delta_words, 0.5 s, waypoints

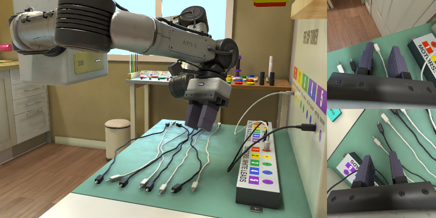R 82 188 680, -29 88 -38, -63 13 77, 30. L 176 224 1092, 64 45 62, 69 0 -72, 30. Base. Camera 323, 0 22 98, 100 -1 0

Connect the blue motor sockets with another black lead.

R left 31 down 39 near 34 tipnear 12 ccw 6 tipleft 18 L left 16 down 38 away 5 ccw 7 B500500500
